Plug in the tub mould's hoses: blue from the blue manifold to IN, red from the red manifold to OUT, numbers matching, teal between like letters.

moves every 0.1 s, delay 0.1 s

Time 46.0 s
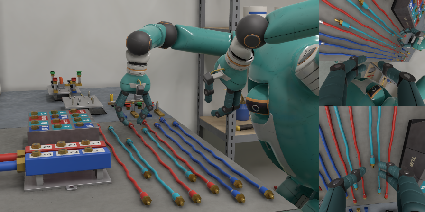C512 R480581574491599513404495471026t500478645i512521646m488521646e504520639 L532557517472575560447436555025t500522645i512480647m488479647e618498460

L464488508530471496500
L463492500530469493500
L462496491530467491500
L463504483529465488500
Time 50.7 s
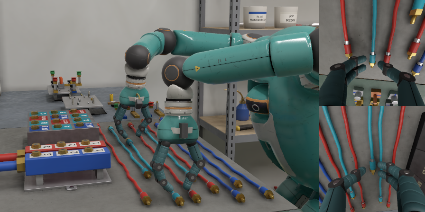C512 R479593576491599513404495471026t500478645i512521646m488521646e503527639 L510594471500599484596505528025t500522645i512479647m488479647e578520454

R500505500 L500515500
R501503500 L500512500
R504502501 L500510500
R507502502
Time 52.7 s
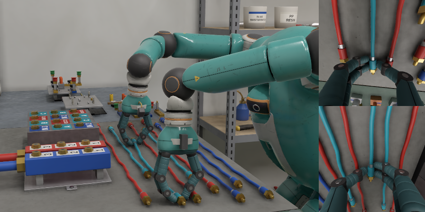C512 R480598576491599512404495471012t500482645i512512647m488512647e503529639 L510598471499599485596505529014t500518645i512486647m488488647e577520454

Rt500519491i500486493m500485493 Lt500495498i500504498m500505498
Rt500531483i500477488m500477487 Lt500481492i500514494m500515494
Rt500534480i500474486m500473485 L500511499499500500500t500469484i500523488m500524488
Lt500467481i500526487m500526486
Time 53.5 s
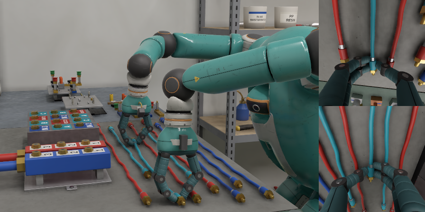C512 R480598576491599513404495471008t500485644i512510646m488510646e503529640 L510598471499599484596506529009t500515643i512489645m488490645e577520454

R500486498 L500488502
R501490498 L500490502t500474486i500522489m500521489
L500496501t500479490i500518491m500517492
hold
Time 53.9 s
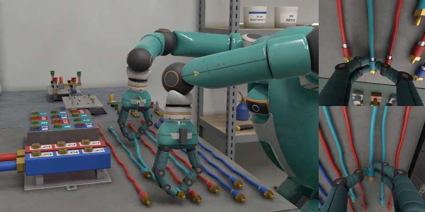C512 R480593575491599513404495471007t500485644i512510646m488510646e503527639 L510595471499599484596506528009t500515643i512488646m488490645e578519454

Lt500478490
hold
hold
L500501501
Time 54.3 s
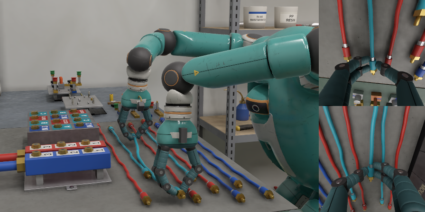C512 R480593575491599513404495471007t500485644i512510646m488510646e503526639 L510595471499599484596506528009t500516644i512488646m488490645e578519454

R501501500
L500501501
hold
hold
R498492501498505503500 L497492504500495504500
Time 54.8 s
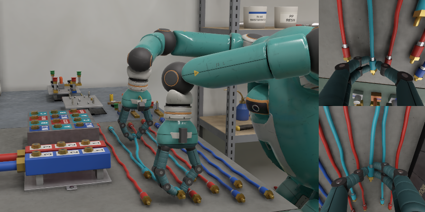C512 R480593575491599513404495471007t500485644i512510646m488510646e503527639 L510595471499599484596506528009t500516644i512488646m488490645e578519454

R496483503497509506500 L493482508499491507500
R495476504496512508500 L491476511499488509500
R494475504495514509500 L490476513499487510500
R493474504495514510500e503482511 L489475514499486511500
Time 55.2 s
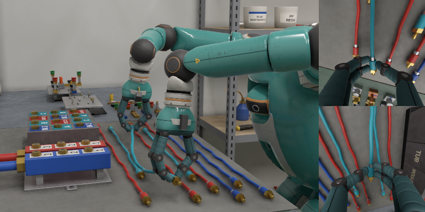C512 R478585576483598510402484486007t500485644i512510646m488510646e503523642 L506587475491598482589516542009t500516644i512488646m488490645e579518454

R493476505494514510500e503483511 L487475515499486511500
R492476505493514510500e503485512 L486475516500487512500
R491477506493514509500 L485476517501487512500
R490476506492514509500 L484476519502487512500
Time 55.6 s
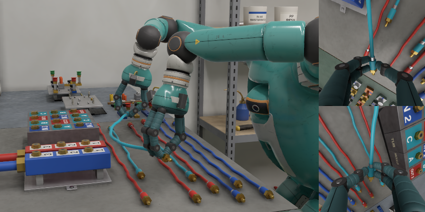C512 R474573579468595506406468512007t500485644i512510646m488510646e505515649 L499575483476595477573533560009t500516644i512488646m488490645e576515456

R489477506491513509500 L482478521502487513500
R488479507490512509500 L480480522503488513500
R488481508490512509500 L479481523504488513500
R487483509489512508500 L477482525505489513500e483494509
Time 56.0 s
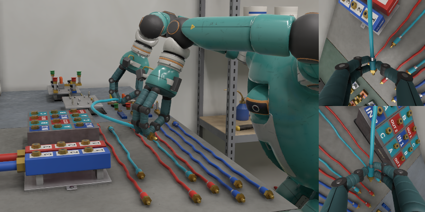C512 R469564582456590500416459535007t500485644i512510646m488510646e506511655 L490565492463590476552542574009t500515644i512488646m488490645e570514459

R485484509487511508500 L476484527506490514500
R484486510486509508500 L474487529508492515500
R483490511485507508500 L472490531509493515500
R482492511484506507500 L470492532509494514500
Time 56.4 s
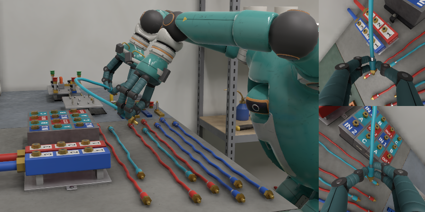C512 R461557586444582489427459555007t500485644i512510646m488510646e508512665 L479559505447582479532542585009t500515644i512488646m488490645e561513463

R481495512484505506500 L469494533510496514500
R480498513483503506500 L469498534511498514500
R480501513482501506500e509513531 L468501534512499515500e482510513
R480503512482500506500e511514529 L467502534512500515500t500476488i500521490m500518492
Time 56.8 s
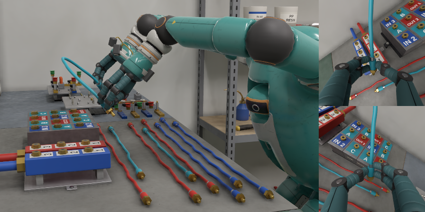C512 R454556590437574474434467567007t500485644i512510646m488510646e510516675 L466558518434574488521534591009t500515644i512488646m488490645e554516468

R480503512483500506500 L468503534512501515500
R479502510482500506500 L467503533512501515500t500473485i500523488m500521490
R478506510482500506500 L466507532511500514500t500470483i500526486m500523488
R477504509483500507500 L464503533511500515500t500469481i500527485m500524487
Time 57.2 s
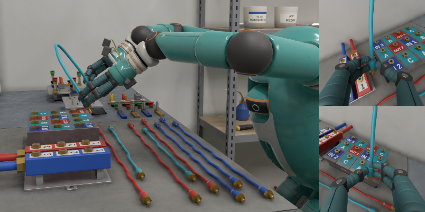C512 R443557595431556455437482575007t500485644i512510646m488510646e516525689 L449559535417556501515520597009t500515644i512488646m488490646e543525476

R477505506483500507500 L464504533510501516500
R475506503483500508500 L463505530510501516500t500470482e480547524
R473506498484500509500 L461506526509501517500e483559527
R471507491486500511500 L461508516506500517500e489558528
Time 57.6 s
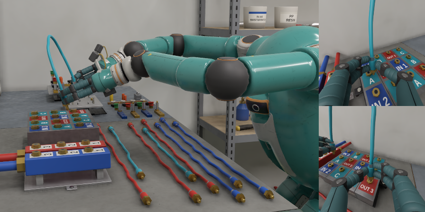C512 R434559596426537444438493578007t500485644i512510646m488510646e517533692 L434560548408538508513509599008t500515644i512488646m488490646e536537483

R472508484488500511500 L463508508503500516500e493550529
R477507483492500509500 L469507503502500513500e496539526
R482506486495500507500e496535479 L477506501501500509500e498529523
R489503491496501505500e498526485 L486503500500500506500e499519516
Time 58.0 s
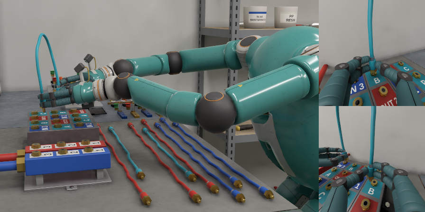C512 R422561590422518440438496578007t500485644i512510646m488510646e514550685 L419563552402518510511506599008t500515644i512488646m488490646e532558495

R494502496498501503500e499514492 L493502500t500472484i500526486m500523488e500513510
L497500500500499502500t500475487i500523488m500520490e500509506
R500499499 Lt500479490i500520490m500517492e501506504
hold
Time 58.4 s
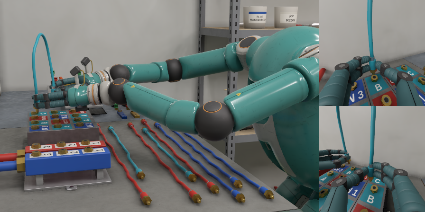C512 R420562588421513440439496579007t500485644i512510646m488510646e513557681 L416563552401513510510507599009t500515644i512488646m488490646e532564500

hold
L500501500
hold
hold
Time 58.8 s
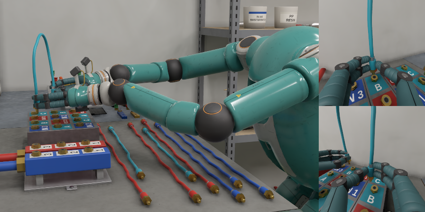C512 R420562588421513440439496579007t500485644i512510646m488510646e513557681 L416564552401513509510507599009t500515644i512488646m488490646e532565501

hold
L500499500
R500499500
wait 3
R500502505503500501500 L499505502496500498500
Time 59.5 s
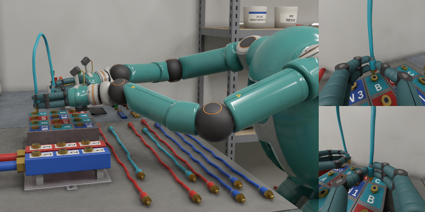C512 R420562588421513440439496579007t500485644i512510646m488510646e513557681 L416563552401513509510507599009t500515644i512488646m488490646e532565501

R501504510505500503500 L497511504493500497500
R501507508504500502500 L498508504
R501511503 L499504502
R499509500 L499503500
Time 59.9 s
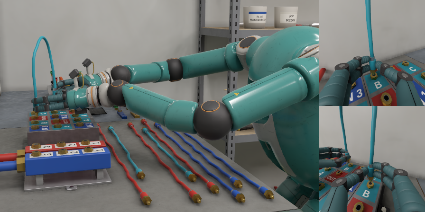C512 R420565591421515441439490579007t500485644i512510646m488510646e514557683 L415567553402516509511513599009t500515644i512488646m488490646e532564502

R497507498 L497505500
R497505498 L497505501
R498505498 L497504501
R498504498 L497504500
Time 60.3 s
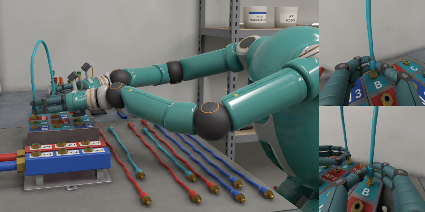C512 R419567591421515441439490579007t500485644i512510646m488510646e514559682 L414569553402516509511512599009t500515644i512488646m488490646e531565503

R498504498 L498504500
R499505499 L499506500
R500507500 L500507500
R499507500 Lt500477488i500521489m500518491
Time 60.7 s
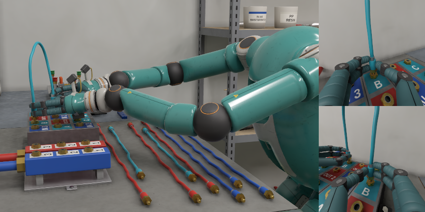C512 R419569590421514440439490579007t500485644i512510646m488510646e514561681 L414570553402516509511512599009t500515644i512488646m488490646e532566505

R499506500 Lt500474486i500524488m500520490
L499505500t500471483i500526485m500523488
Lt500470482i500528485m500524487
hold
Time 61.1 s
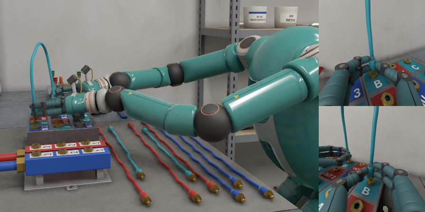C512 R419569590421514440439490579007t500485644i512510646m488510646e515561681 L414570553402515509511512599008t500515644i512488646m488490646e532566505

R499506500 L499506500
R499509500 L499509500
R498512500501500499500 L499512500499500498500
R498515500 L498513500
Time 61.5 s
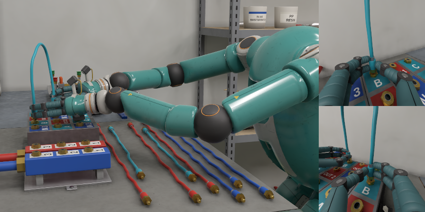C512 R419569590421514440439490579007t500485644i512510646m488510646e515562680 L414571553402515509511513599008t500514643i512488646m488490646e532567505

R498515500501500498500 L498516499
R497519500 L498519499500500497500
R497522499502500497500 L497522499
R497524499 L496525499t500470482i500526486m500525486
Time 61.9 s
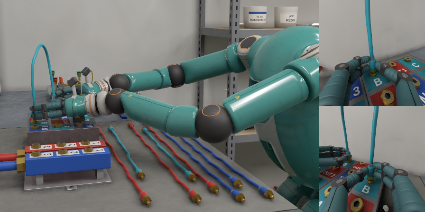C512 R419570590421514440439490578007t500485644i512510646m488510646e515562680 L414573553402516509511513599008t500514643i512488646m488490646e532568506

R496527500 L497524499500499496500
R496527500502501496500 L496525499
R496521499 L497523499
R498512500501500498500 L498512499500500497500
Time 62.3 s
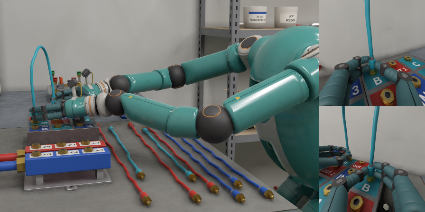C512 R419571590421514440439490578007t500486644i512510646m488510646e515563679 L414573554402516509511513599008t500514643i512487646m488490646e532568506

R499502501500500499500t500531481m500474485 L500502499500500499500t500477488i500521490m500520490
R499497501t500524488i500482491m500481491e499493504 L501497499t500492497i500507498m500507498
R500495501t500508497i500497498m500497497e499491503 L501495499t500501500i500499500m500499500
R500495501t500496501i500508500m500508500e499494501 Lt500502500i500497500m500498500
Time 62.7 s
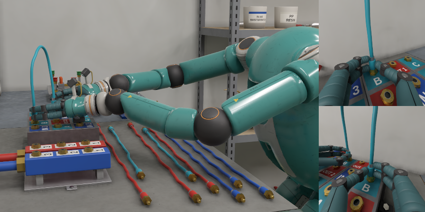C512 R419571590421515440439491578008t500485644i512510646m488510646e515563681 L414573553402516509511513599010t500515644i512487646m488489646e532569505

Rt500494501i500509500m500509500e500496500 Lt500502500i500496500m500497500
Rt500494501i500509501m500510501 Li500497500
Ri500505501m500505501 Lt500501499
Rt500499500i500501500m500501500
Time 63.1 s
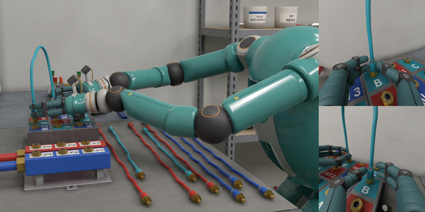C512 R419569591421515440439490579023t500479645i512519646m488519646e515561681 L414571553402516509511513599015t500518644i512484646m488487646e532567505

hold
R500502500t500501500 L500502500
R500503500 Lt500500501i500498500m500496500
Lt500500502m500495500
Lt500501502i500498500
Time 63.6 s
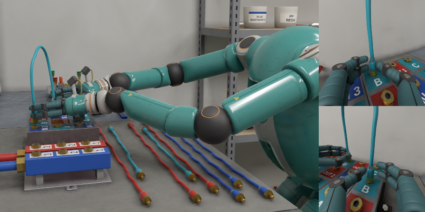C512 R419570590421515440439490578023t500480645i512519646m488520646e515561681 L414571553402516509511513599017t500518643i512483646m488485646e532568505

hold
Li500499500
R505500503501500499500 L506500499500500498500t500501500m500499500
R513497510504500495500 L517498498499500494500
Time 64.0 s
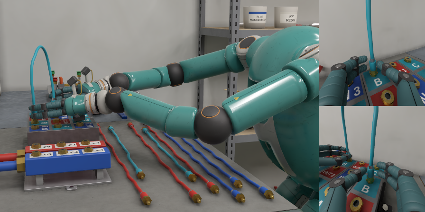C512 R419570590421515440439490578022t500480645i512519646m488520646e515561681 L414571553402516509511513599021t500519645i512481646m488482646e532568505

R521494517507500492500 L528495497499500490500
R527492521509500490500 L535492495498500487500e505483474
R529493522511500489500 L539493491496500485500e506479471
R529493522514500490500 L543494484494500484500e508478470
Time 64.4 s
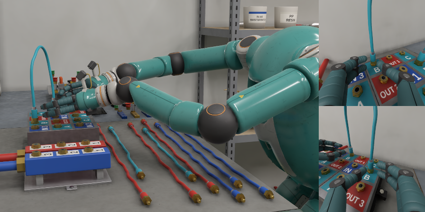C512 R428568597423528443438490578022t500480645i512519646m488520646e517549690 L425570552405529508512513598022t500520645i512481646m488481647e534564496

R528495520516500491500 L546496479492500484500e511478470
R527495519516500492500 L546494476490500485500e512477472
R525496518516500493500 L545495474489500485500e512477475
R524497518517500493500 L544497473489499485500e513478477
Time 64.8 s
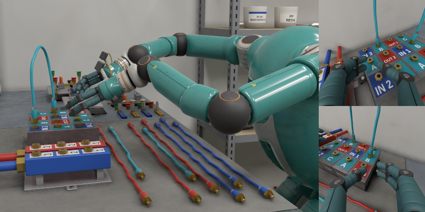C512 R440566606428550452437481575022t500480645i512519646m488520646e521531698 L445567543414550503516521596022t500520645i512481646m488481647e539555483

R523496517517500493500 L543496473489499486500e513478479
R523497516517500494500 L543496472489500486500e514478480
R523498516517500494500t500498500i500502500m500502500e503483499 L543498472489500485500t500502500i500498500m500498500e515480482
R522497515517500494500 L542497472489500486500e516480483
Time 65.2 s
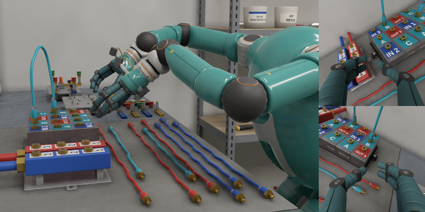C512 R451565615434567467434469569022t500480645i512519646m488520646e524522700 L465566531426567493521533592022t500520645i512481646m488481647e545545473

R522498515517499494500m500501500 L542498472489501486500
R522501516517498493500 L542501471489502485500
R521501516517496493500 L541501472489504485500
R521504515516494493500 L540503472490505485500
